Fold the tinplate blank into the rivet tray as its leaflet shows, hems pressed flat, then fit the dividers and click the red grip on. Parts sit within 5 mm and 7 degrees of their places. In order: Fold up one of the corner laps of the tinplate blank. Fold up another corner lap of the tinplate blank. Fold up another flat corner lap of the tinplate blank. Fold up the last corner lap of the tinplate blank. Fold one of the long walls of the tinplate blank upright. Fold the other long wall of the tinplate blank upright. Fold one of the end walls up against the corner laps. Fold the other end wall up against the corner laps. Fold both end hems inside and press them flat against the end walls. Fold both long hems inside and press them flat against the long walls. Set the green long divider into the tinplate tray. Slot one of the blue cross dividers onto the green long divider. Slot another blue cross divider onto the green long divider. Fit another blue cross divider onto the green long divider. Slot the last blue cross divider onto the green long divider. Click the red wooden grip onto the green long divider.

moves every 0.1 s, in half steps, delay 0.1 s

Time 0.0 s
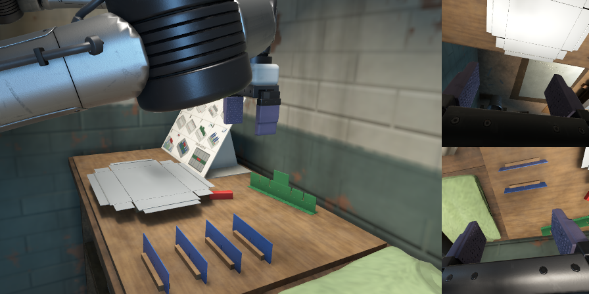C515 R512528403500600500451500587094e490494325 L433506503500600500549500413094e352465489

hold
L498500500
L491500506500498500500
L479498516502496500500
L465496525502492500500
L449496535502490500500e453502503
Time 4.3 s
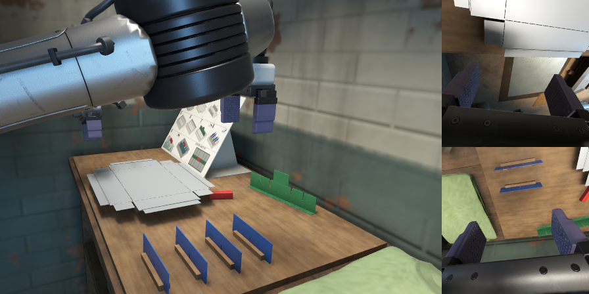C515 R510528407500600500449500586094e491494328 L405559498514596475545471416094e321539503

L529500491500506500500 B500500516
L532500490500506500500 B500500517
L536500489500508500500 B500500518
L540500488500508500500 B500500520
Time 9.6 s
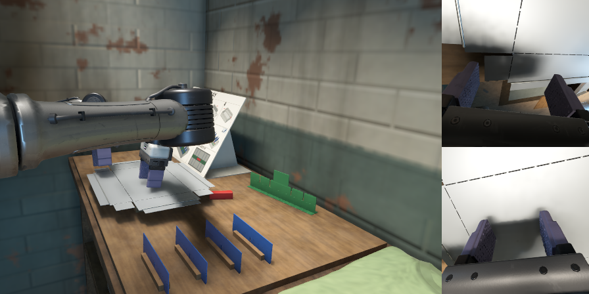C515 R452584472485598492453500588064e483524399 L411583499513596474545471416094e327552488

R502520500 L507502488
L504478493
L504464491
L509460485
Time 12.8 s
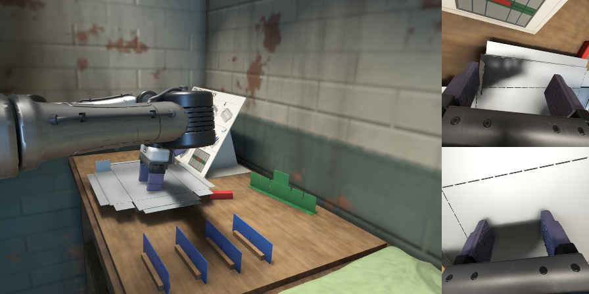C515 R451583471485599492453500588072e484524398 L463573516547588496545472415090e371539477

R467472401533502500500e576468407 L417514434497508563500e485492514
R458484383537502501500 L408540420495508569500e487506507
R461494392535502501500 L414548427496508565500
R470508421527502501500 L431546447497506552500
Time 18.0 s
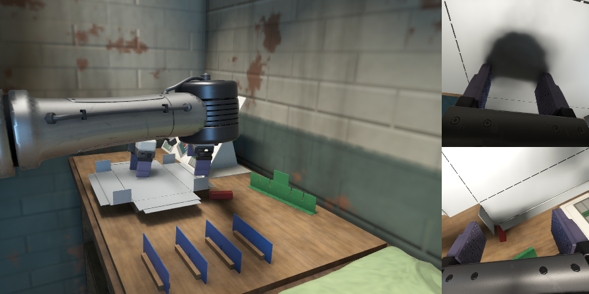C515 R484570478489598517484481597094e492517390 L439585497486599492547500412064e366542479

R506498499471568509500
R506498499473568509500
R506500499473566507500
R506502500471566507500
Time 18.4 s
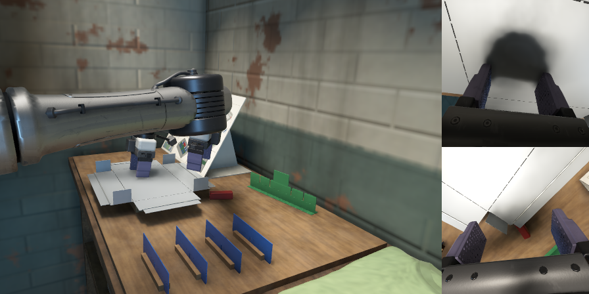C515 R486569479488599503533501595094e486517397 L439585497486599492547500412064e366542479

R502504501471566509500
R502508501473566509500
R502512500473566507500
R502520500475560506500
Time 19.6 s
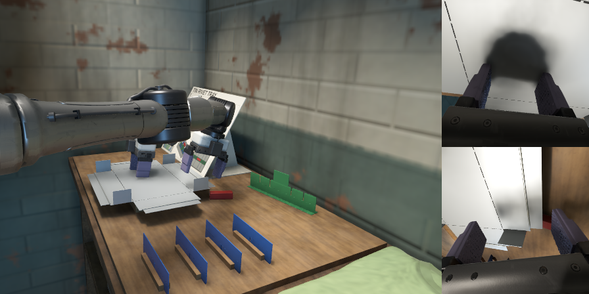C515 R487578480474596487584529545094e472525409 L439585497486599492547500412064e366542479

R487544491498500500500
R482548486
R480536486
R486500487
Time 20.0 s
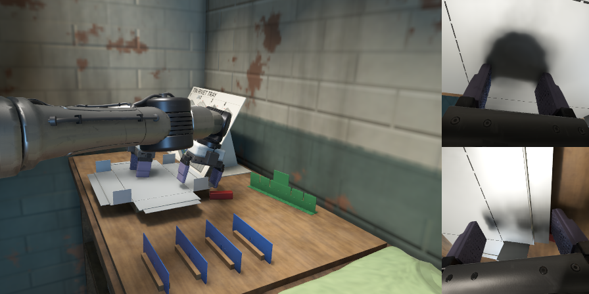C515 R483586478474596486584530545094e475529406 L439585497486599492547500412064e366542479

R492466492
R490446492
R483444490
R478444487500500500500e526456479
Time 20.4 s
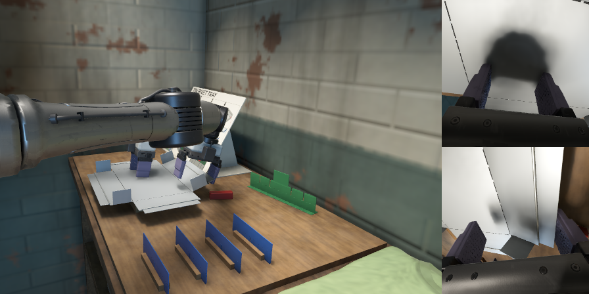C515 R481578477474596486584529545094e479524403 L439585497486599492547500412064e366543479

R471448483
R466456480
R459466475
R454474474
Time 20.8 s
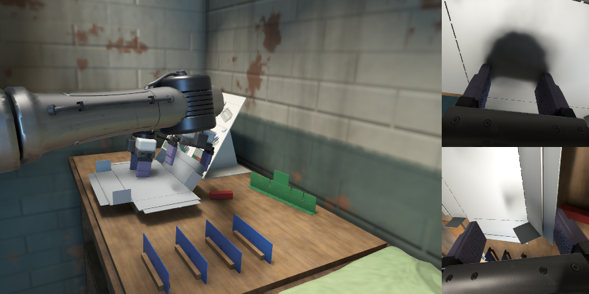C515 R475569473474596486585529545094e484516398 L439585497486599492547500412064e366542479

R454482472
R464490478
R478492487
R495474495
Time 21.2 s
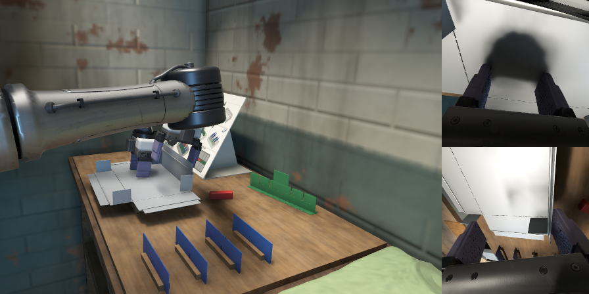C515 R467566469474596486585529545094e487514395 L439585497486599492547500412064e366542479

R502458491501500498500
R497462470506500490500
R480482443510500481500
R453506429515500471500
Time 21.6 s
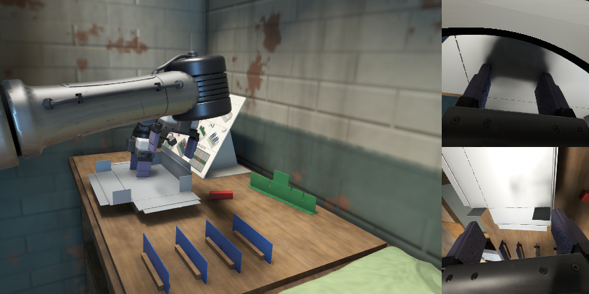C515 R466559464481598490586521546094e491508389 L439585497486599492547500412064e366542479

R431526431518500467500e519460462
R413544448518500465500e495468497
R404550464518500465500
R400554478518500465500
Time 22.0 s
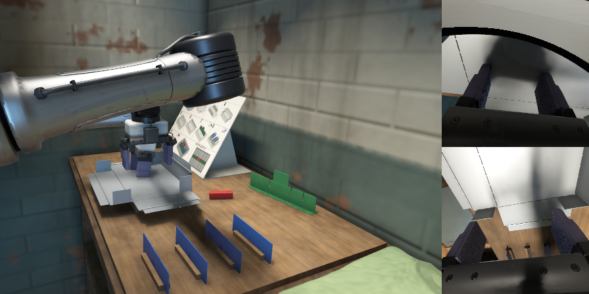C515 R449567453506600503588493547094e492501387 L439585497486599492547500412064e366542479

R405552483519500468500
R424548486515500476500
R452540489508500483500
R478524495
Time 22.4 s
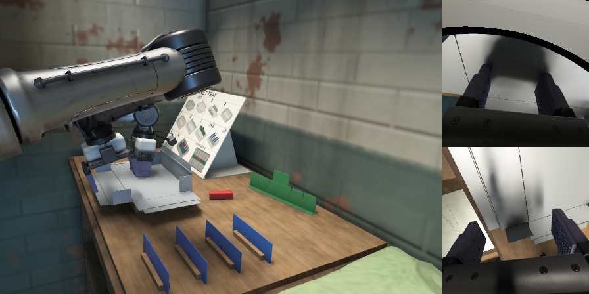C515 R434576451524596513585473545094e483501396 L439585497486599492547500412064e366542479

R493508498501500498500
hold
hold
hold
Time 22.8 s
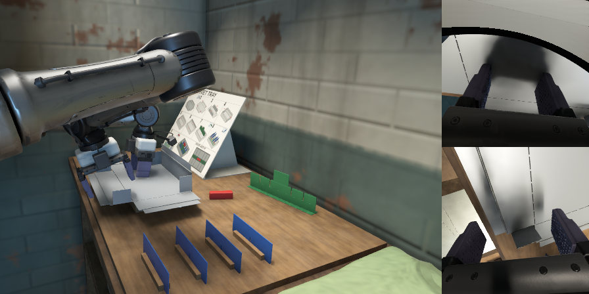C515 R433577451526596514585471545094e481502399 L439585497486599492547500412064e366542479

hold
R501502496
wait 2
R501506498
R504524499
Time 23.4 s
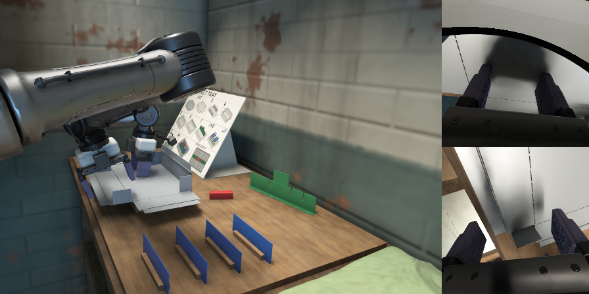C515 R433578451526596514585471545094e481502399 L439585497486599492547500412064e366542479

R511544503
R518548506
R520536507
R516504506
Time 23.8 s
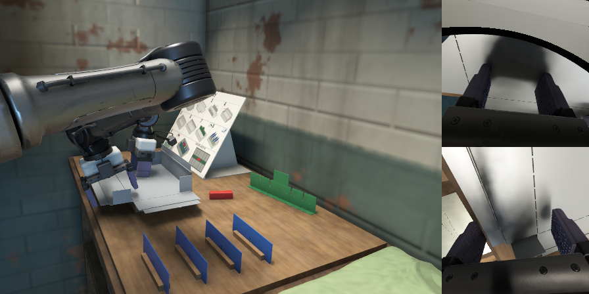C515 R435585452526596514585471545094e482508399 L439585497486599492547500412064e366542479

R509470502
R511446503
R517442508e506458484
R521444511
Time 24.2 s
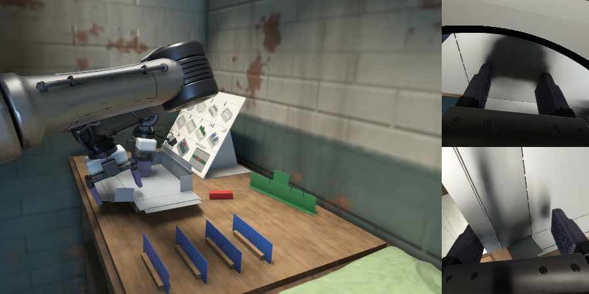C515 R437580453526596514584471545094e483503397 L439585497486599493547500412064e366542479

R528446514
R535452518500502500500
R542460520
R547472523
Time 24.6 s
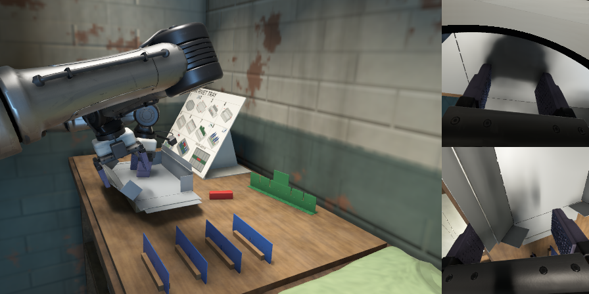C515 R443570456526596513584471545094e485498394 L439585497486599493547500412064e366542479

R548480525
R540490519
R525492510502502500500
R512476499502510501500
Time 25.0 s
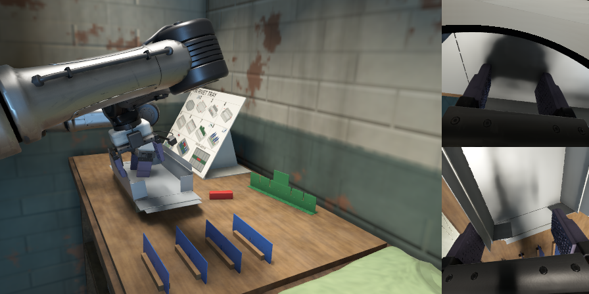C515 R451567461525596513585472545094e487498392 L439585497486599493547500412064e366542479

R508458490504520507500
R510460481506538515500
R516478475506554523500
R524490473507564527500e530502462
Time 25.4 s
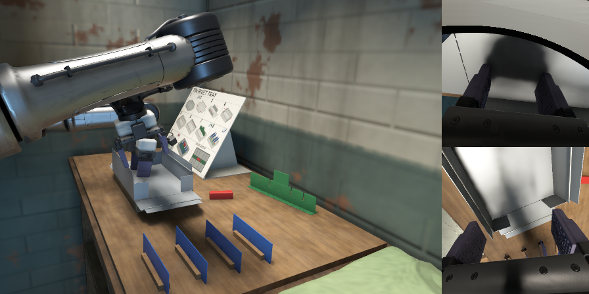C515 R454560459521597512594477527094e490496387 L439585497486599493547500412064e366543479

R526498473507566527500
R527500475507566527500
R525502475507566527500
R527502477509566527500
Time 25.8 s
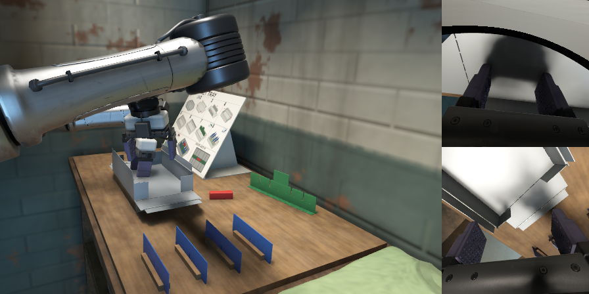C515 R459559454506599511598496480094e497498378 L439585497486599493547500412064e366542479

R527502477509564527500
R527502477507564527500
R525504477507566527500e526512448
R526512479507566527500e524514449
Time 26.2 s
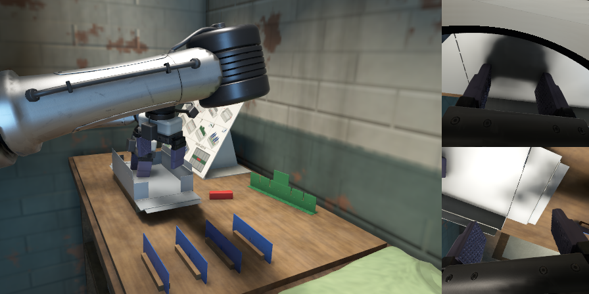C515 R465559450494598517577516438094e503501367 L439585497486599493547500412064e366542479

R526524479508560525500e523522451
R518552483504542517500e517532469
R510574489502522510500e510540489
R501580496501508504500e503540505
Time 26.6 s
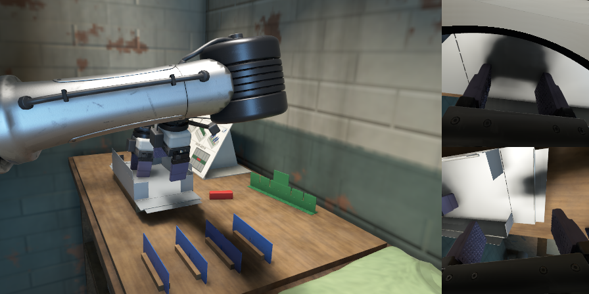C515 R469564447487596525548528417094e506505360 L439585497486599493547500412064e366542479

R499568496e501530506
R499540496
R499516496
hold
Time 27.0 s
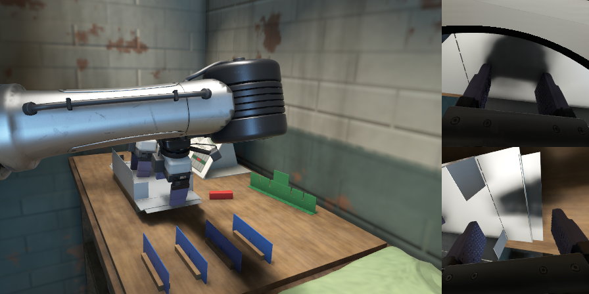C515 R470578446486596526544529415094e506512361 L439585497486599493547500412064e366543479

hold
hold
hold
R497500497
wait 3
R497524503
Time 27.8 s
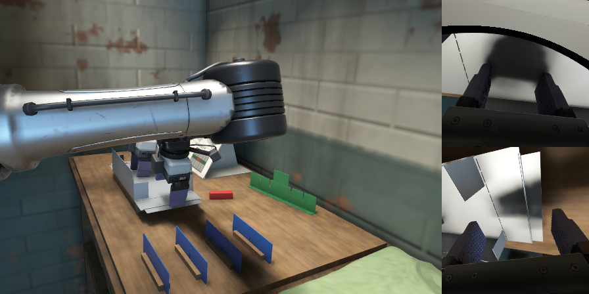C515 R469578446486596526545529415094e506511361 L439585497486599493547500412064e366543479

R495546512
R490554519
R491538521500498500500
R493508512
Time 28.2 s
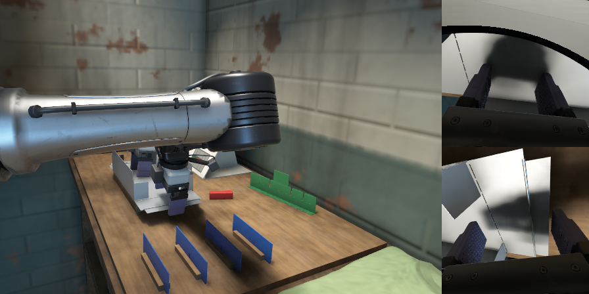C515 R468585450486596526545529416094e505515365 L439585497486599493547500412064e366543479

R495476505
R495454505
R492448510
R489450515
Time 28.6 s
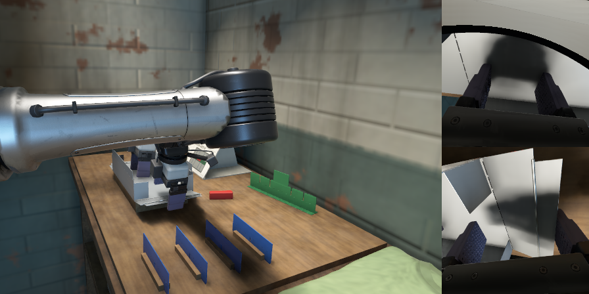C515 R467580452486596526545529416094e504513367 L439585497486599493547500412064e366543479

R488452517
R485456522e488470519
R484462527e485472524
R479468532e483482531
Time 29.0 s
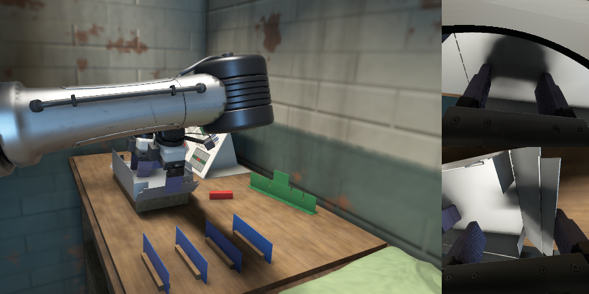C515 R465571457486596526546529416094e502508371 L439585497486599493547500412064e366543479

R478476534
R475482539
R477490539
R482496527
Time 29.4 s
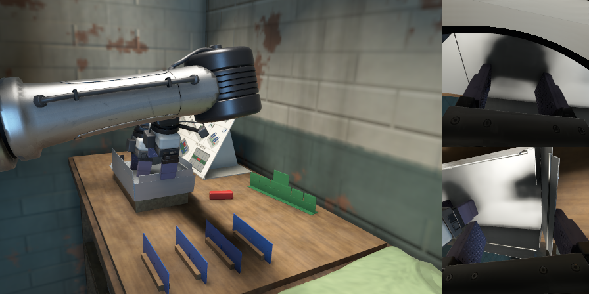C515 R460567465486596525546529416094e498507379 L439585497486599493547500412064e366542479

R489496515500500500470 L493524496499500504530
R497480505499502496500 L493498496
R500462506495502489500 L490468502496500501500
R495472530482502469500 L484452533491500490500
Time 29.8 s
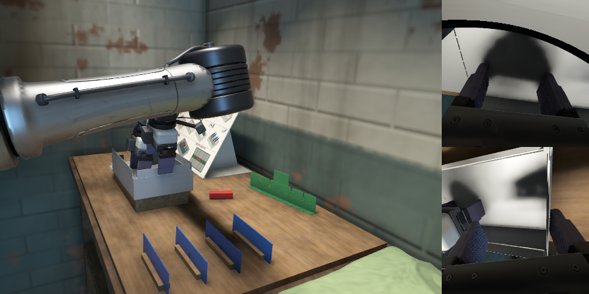C515 R459563467490597524546526415080e496504382 L438583497486599491547499412079e366542479

R495504553472504453500 L473448573486498479500
R490544552478504460500 L461464607482496469500
R494574526488502478500 L458480612479496466500
R502588501494502491500 L470508584483498471500
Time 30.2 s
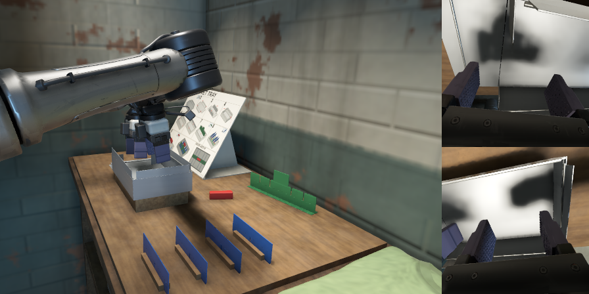C515 R458567476513599510547503412064e484501396 L432574513502598481547483414094e361538483

R505578495497500497500 L484524551489498480500
R502548500 L492522527
hold
hold
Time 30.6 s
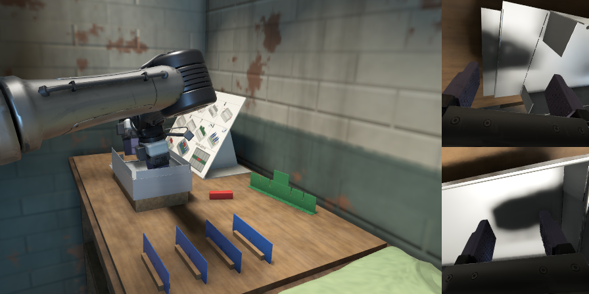C515 R458580475515599508548500412064e482509400 L429578523514596474546471416094e359538484

hold
hold
hold
R500500502 L500500500500500498500
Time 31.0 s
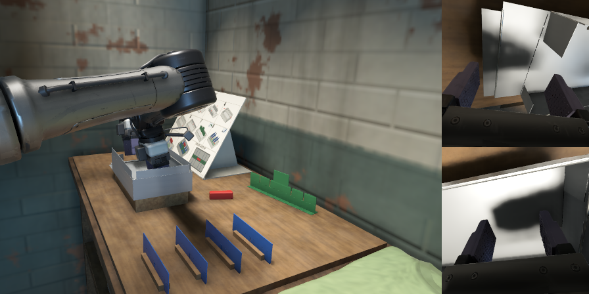C515 R458580475515599508548500412064e482509400 L429578523513596475546471416094e359538484

R501500504
L500502500
hold
hold
hold
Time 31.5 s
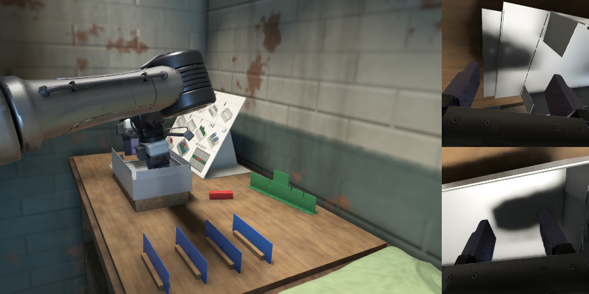C515 R459580476515599508548500412064e481509400 L429578523514596474545471416094e359538484

R497514505 L499510502
R494526508500502500500e487508514 L499522504
R493532506e488510511 L502536500500502502500
R496528501e495512505 L506544490
R500526498 L508538483500500500500
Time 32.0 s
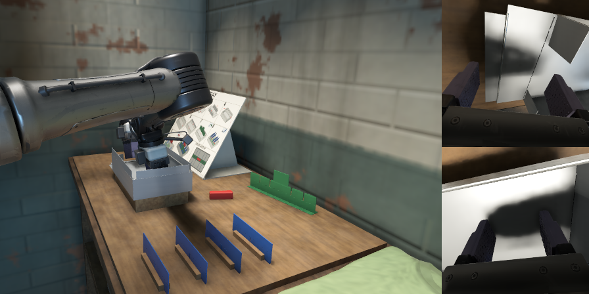C515 R457584477515599508547500412064e480511402 L429583523513596474545471415094e360541482

R501528496 L508522482
R501530496 L503494489
L502470493
L503454489e492478510
